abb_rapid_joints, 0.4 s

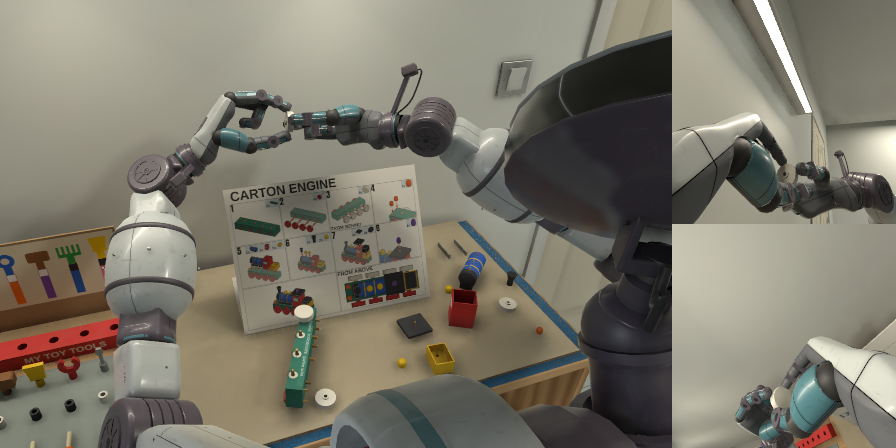R joints 91 32 -49 103 61 -42 128, 838 83 417, 13 99 10, 85 -6 -53, 18, tips 21 30 153, 23 84 155, 9 54 85. L joints 78 26 -19 77 139 -57 -38, 841 111 422, -11 -99 -11, -51 15 -85, 19, tips 22 -31 153, 23 -84 155, 9 -56 79. Torso joints 419. Base. Camera -66 326 822, 78 -28 -56, -33 -94 2
T_ROB_R: MoveAbsJ [91.0,31.9,-49.5,102.8,60.7,-42.1,128.3], vmax, fine, tool0;
T_ROB_R: g_MoveTo 18.1;
T_ROB_R: Set_thumb [21.3,30.4,152.6];
T_ROB_R: Set_index [22.8,84.1,154.6];
T_ROB_R: Set_middle [8.8,53.6,85.1];
T_ROB_L: MoveAbsJ [77.6,26.2,-19.4,76.8,139.4,-56.7,-37.6], vmax, fine, tool0;
T_ROB_L: g_MoveTo 18.7;
T_ROB_L: Set_thumb [21.6,-30.7,153.4];
T_ROB_L: Set_index [22.7,-83.9,155.1];
T_ROB_L: Set_middle [9.0,-55.6,79.0];
Set_torso [419.1];
Set_base [0.0,0.0,0.0];

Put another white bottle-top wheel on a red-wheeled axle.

T_ROB_R: g_MoveTo 3.1;
T_ROB_R: Set_thumb [22.2,35.9,151.5];
T_ROB_R: Set_index [23.7,77.6,153.0];
T_ROB_R: Set_middle [8.9,54.9,79.5];
T_ROB_L: g_MoveTo 21.2;
T_ROB_L: Set_thumb [22.0,-28.4,153.4];
T_ROB_L: Set_index [22.8,-85.0,155.1];
T_ROB_L: Set_middle [9.0,-55.6,78.9];
